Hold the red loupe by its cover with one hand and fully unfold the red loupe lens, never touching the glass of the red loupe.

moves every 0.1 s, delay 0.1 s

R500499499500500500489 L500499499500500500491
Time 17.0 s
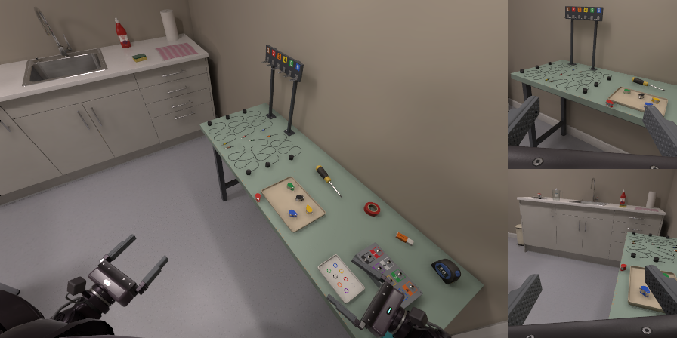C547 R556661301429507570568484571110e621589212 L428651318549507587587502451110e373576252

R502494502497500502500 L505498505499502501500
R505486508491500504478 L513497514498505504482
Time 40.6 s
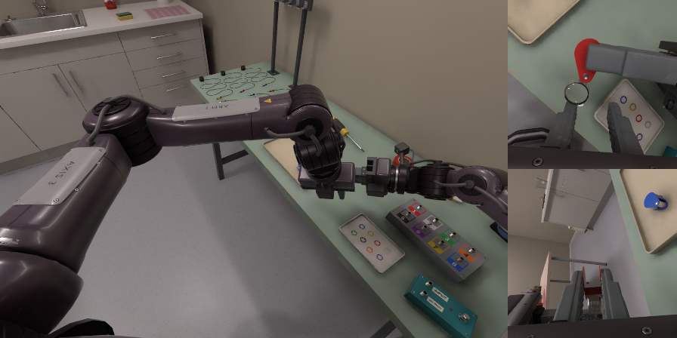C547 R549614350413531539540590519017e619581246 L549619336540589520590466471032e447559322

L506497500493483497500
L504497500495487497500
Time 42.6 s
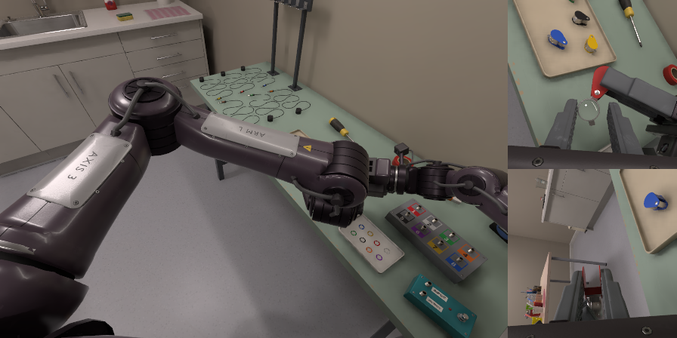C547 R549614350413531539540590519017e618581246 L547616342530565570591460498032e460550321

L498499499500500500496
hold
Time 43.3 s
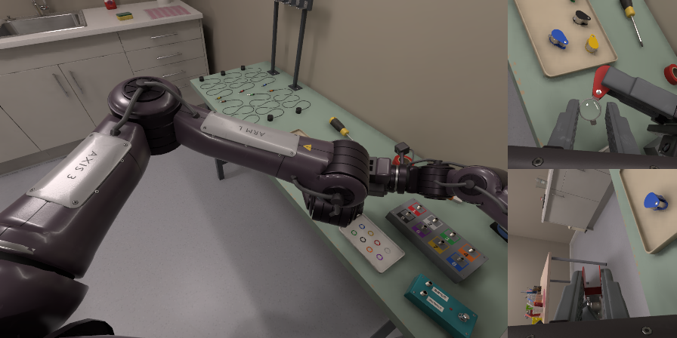C547 R549614350413531539540590519017e618581246 L547616342530565569592460498028e460550320

L500498499500500500496
hold
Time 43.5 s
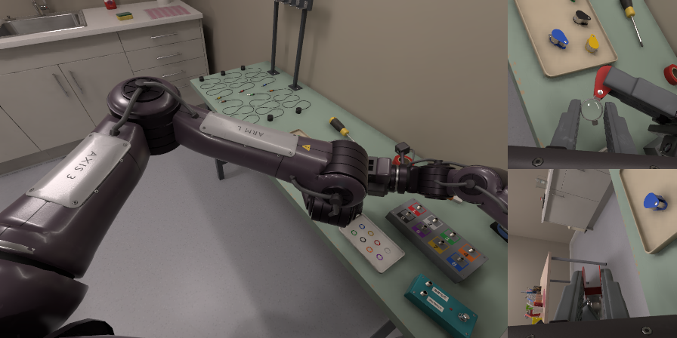C547 R549614350413531539540590519017e619581246 L547616342530565569591459499024e460550321

L500498499501500499496
hold
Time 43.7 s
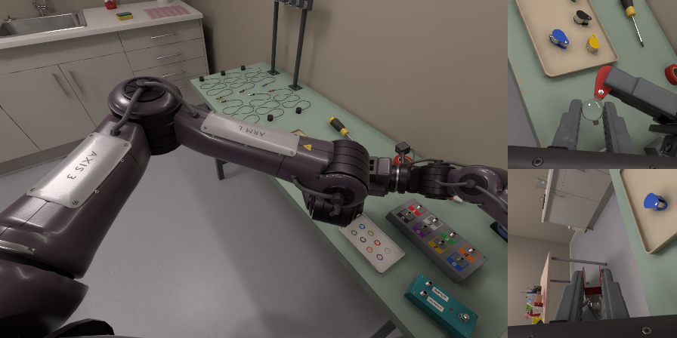C547 R549614350413531539540590519017e619581246 L547616342530566569592460499023e460550321

hold
hold
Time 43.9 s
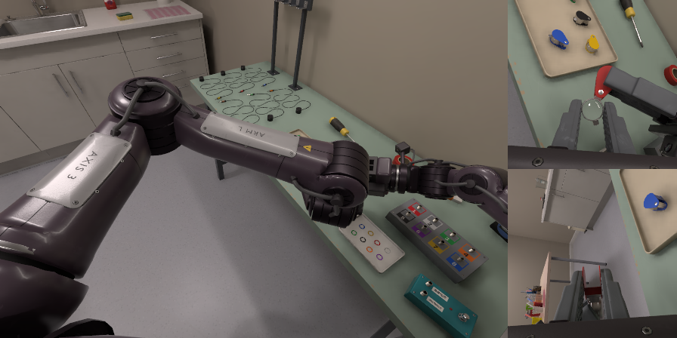C547 R549614350413531539540590519017e619581246 L547616342530565570591459499023e460550320

hold
R497500499500500500517
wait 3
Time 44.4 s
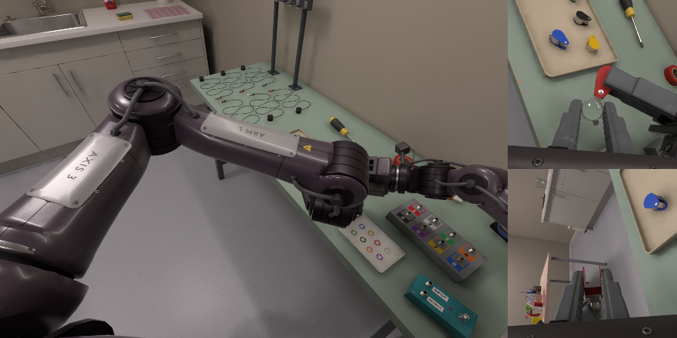C547 R549614350413531539540590519021e619581246 L547616342530565570591459499023e460550321

R499499499
hold
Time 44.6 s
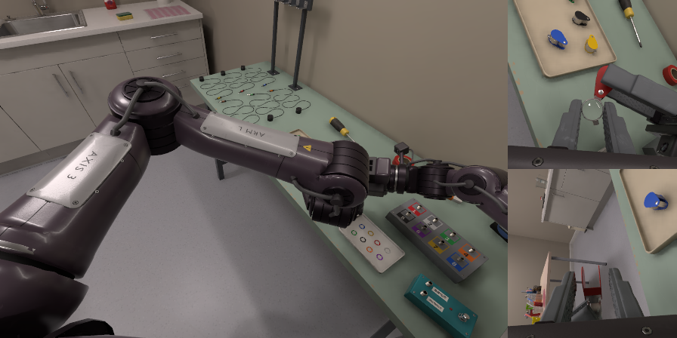C547 R549614350413531539540590519034e618581246 L547616342530565570591459498023e460550321

R504497497 L496500501
R515493492 L492500505
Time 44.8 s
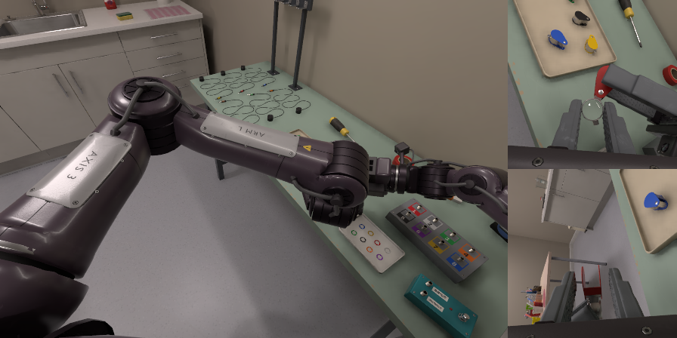C547 R549614350413531539540590519034e618581246 L547616342530565570591459498023e460550321

R527488487 L487500511499499501500
R536483483 L482501518498497503500
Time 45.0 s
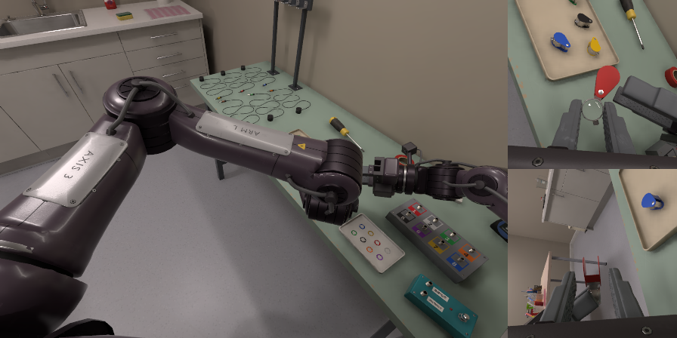C547 R554612348413531539540590519034e620580244 L545616344530565570591459499023e458550321

R537481481 L477504526496493504500
R532482484 L472507534494490506500e492492500
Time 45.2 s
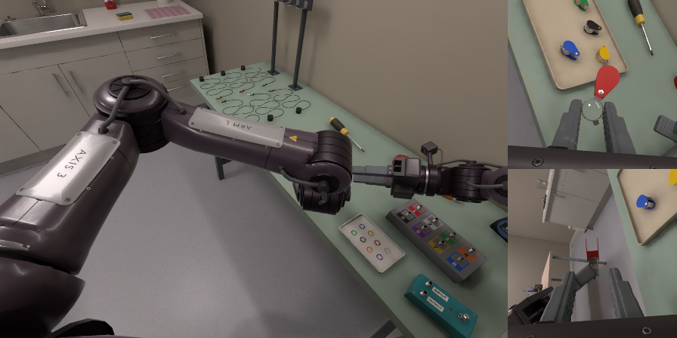C547 R563608344413531539540590519034e622577240 L541617349526567569592462503023e455550321

R522486489 L468509539493489508500e498486499
R509493495 L467509540493488508500e500492499
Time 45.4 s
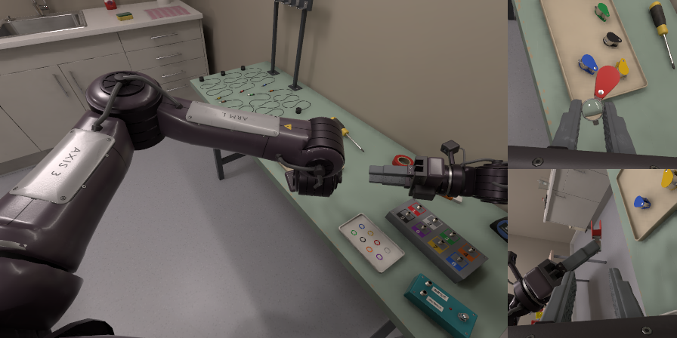C547 R569604342413531539540590519034e624574236 L534619357516572568594467512023e453548322

L467511540493487508500e506498499
L468513540493488508500e512496498
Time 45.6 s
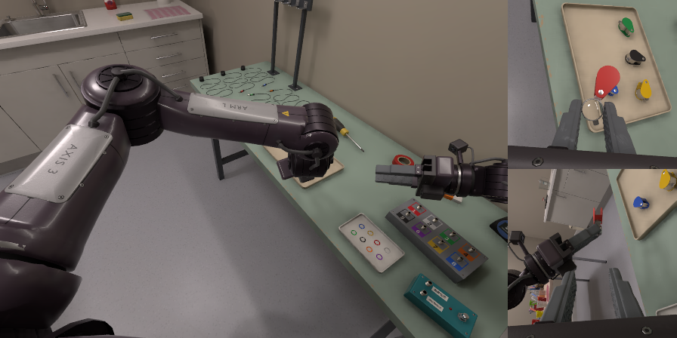C547 R571604341413531539540590519034e625573234 L527622367505576564594474523023e452546322

L470512539494488508500
L470512539494488508500
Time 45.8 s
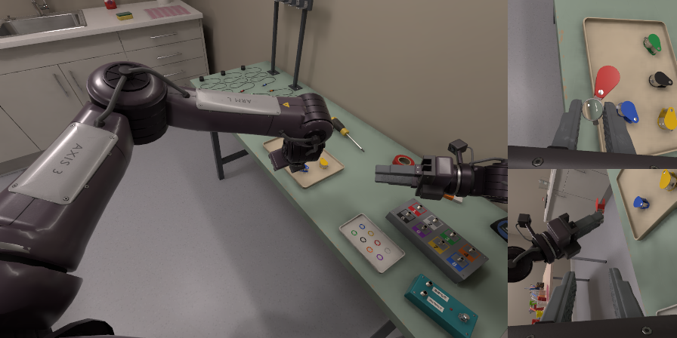C547 R571604341413531539540590519034e625573234 L520625376494580560593482533023e455545321

L472514535494489508500
L476515531495490507500
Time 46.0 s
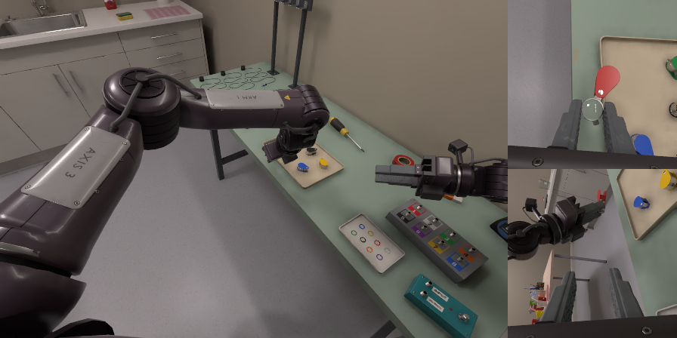C547 R571604341413531539540590519034e625573234 L514628385484582555590490542023e459547320

L478515527495491506500
L480515524497494504500
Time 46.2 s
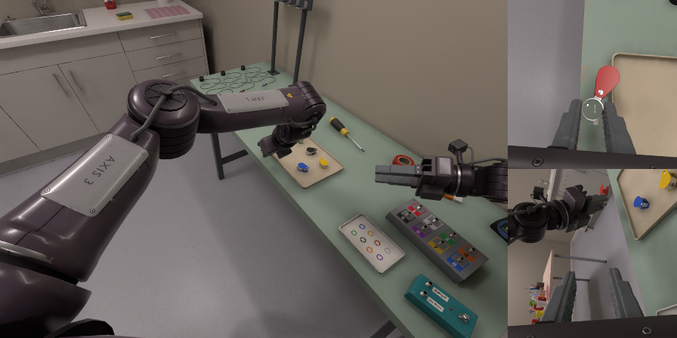C547 R570604341413531539540590519034e625573234 L509632391475583549587496549023e465551319

L482517521
L486517516
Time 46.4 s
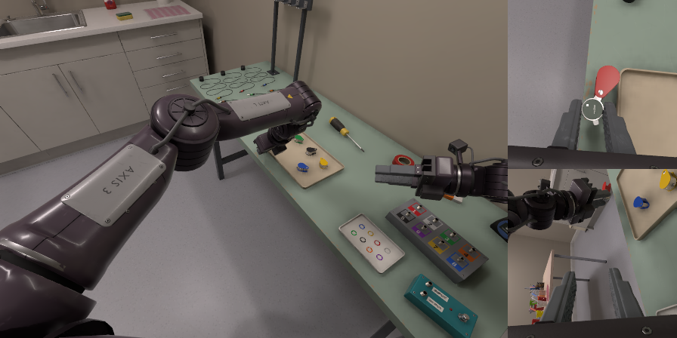C547 R570604341413531539540590519034e625573234 L505636397472584547585500553023e471555317

L490514509
L494511504500500500500
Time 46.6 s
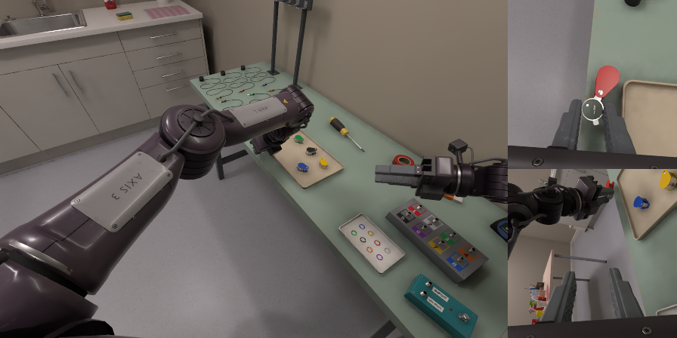C547 R570604341413531539540590519034e625573234 L503639400472584547585499553023e473559316

L497508500
L498504498
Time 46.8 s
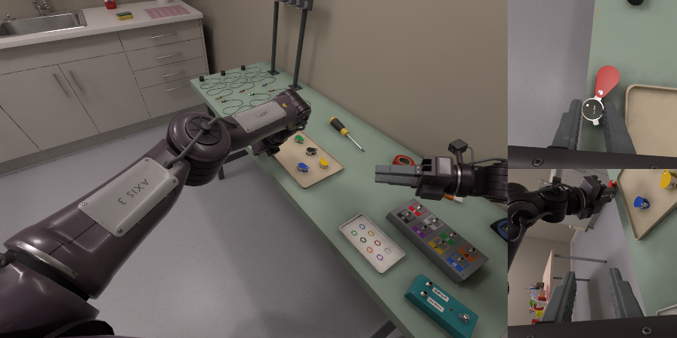C547 R570604341413531539540590519034e625573234 L502642402471584546585500553023e475562315

L498501498
hold
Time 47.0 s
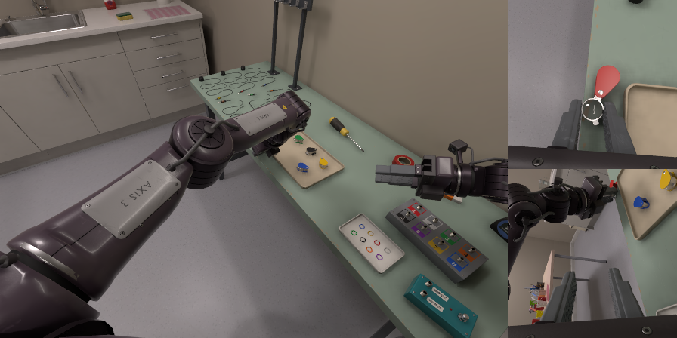C547 R570604341413531539540590519034e625573234 L502643402471584547585500553023e476563315

hold
hold
hold
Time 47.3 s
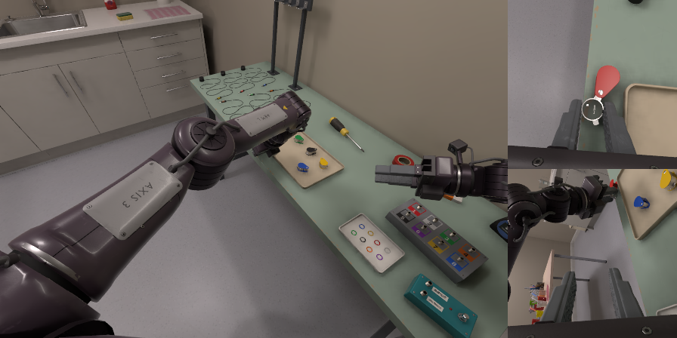C547 R570604341413531539540590519034e625573234 L502643402471584547585500553023e477563315

L497500497500500500510
L497500497500500500508
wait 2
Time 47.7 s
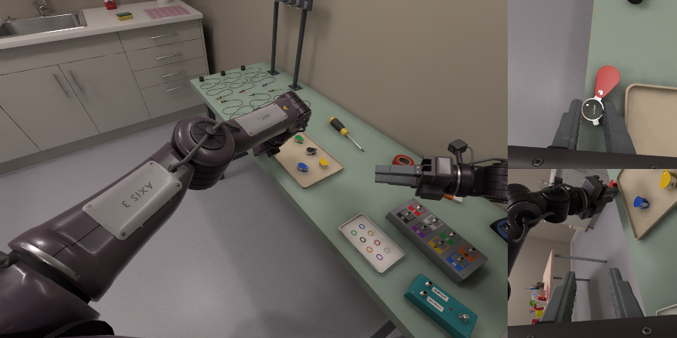C547 R570604341413531539540590519034e625573234 L502643402471583547585500553023e476563315

L497500497
hold
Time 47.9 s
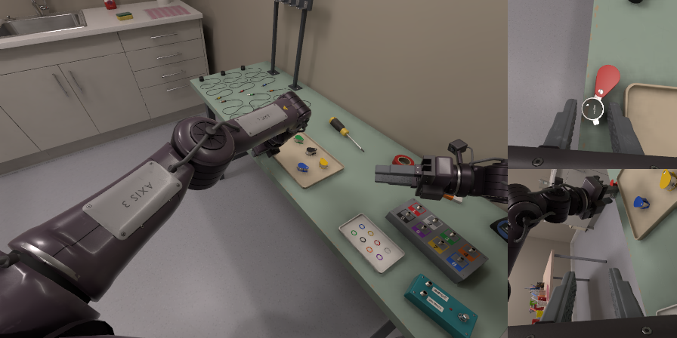C547 R570604341413531539540590519034e625573234 L502643402471583547585500553033e476563314

L498497496
L499490495
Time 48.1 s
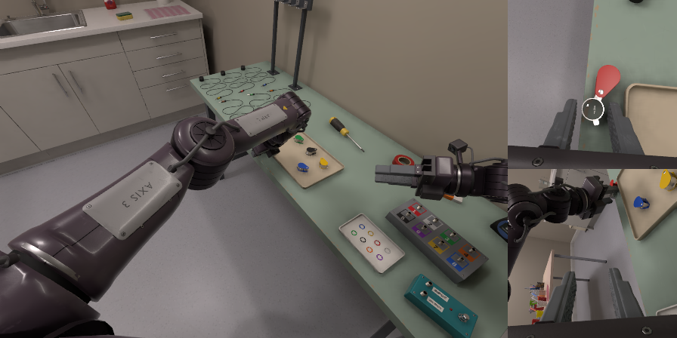C547 R570604341413531539540590519034e625573234 L502643402471584547585500553033e476563314

L500480493
L503470488
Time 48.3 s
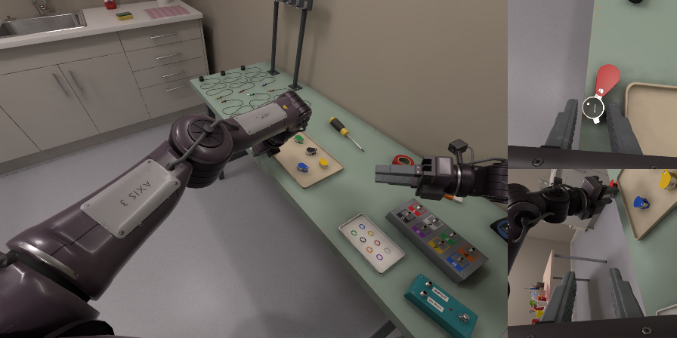C547 R570604341413531539540590519034e625573234 L502641401471584547585500553031e475562315

L505464485
L506465484
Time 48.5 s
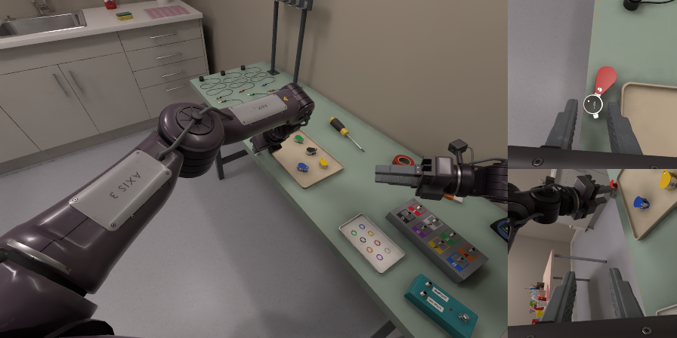C547 R570604341413531539540590519034e625573234 L503635399471583547585500553031e472557317

L506471486
L502484492
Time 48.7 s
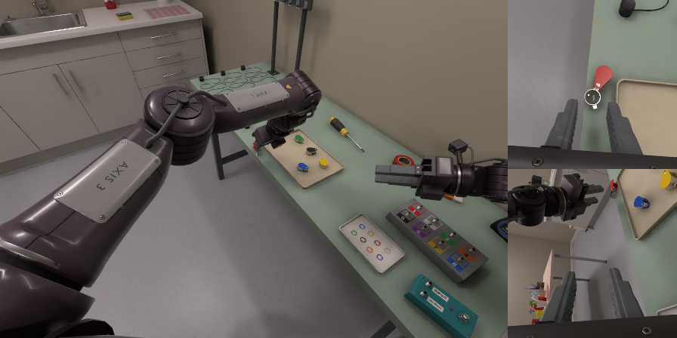C547 R570604341413531539540590519034e625573234 L505627396471583547585500553031e470551318

hold
hold
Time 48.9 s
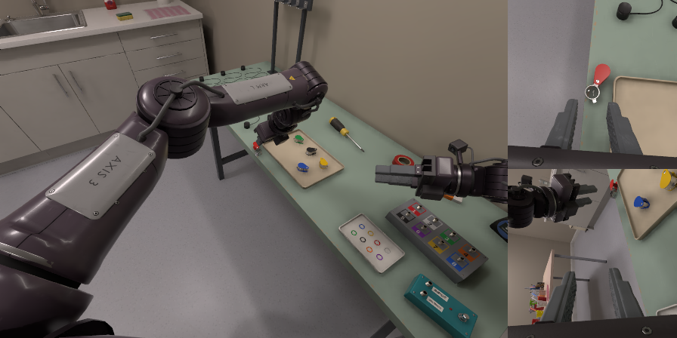C547 R570604341413531539540590519034e625573234 L506623395471583547585500553031e469549318

hold
L499499498
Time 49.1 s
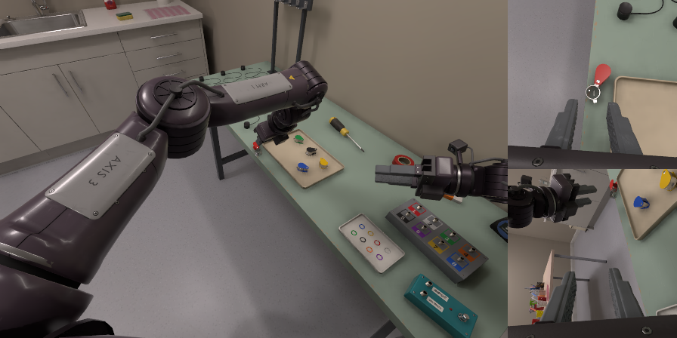C547 R570604341413531539540590519034e625573234 L506623395471583547585500553031e469549318

hold
hold
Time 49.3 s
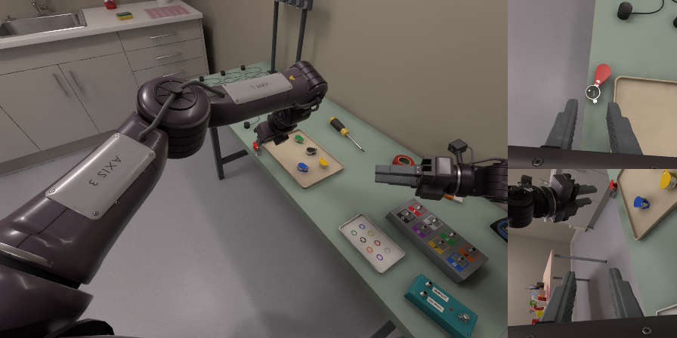C547 R570604341413531539540590519034e625573234 L506623394471584547585500553031e469549318

hold
hold
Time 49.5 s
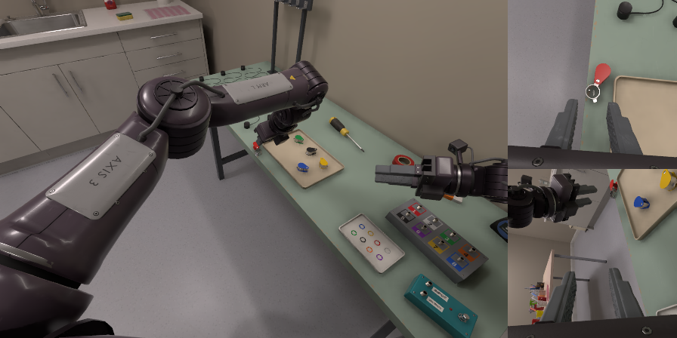C547 R570604341413531539540590519034e625573234 L506623394471583547585500553031e469549318

hold
hold
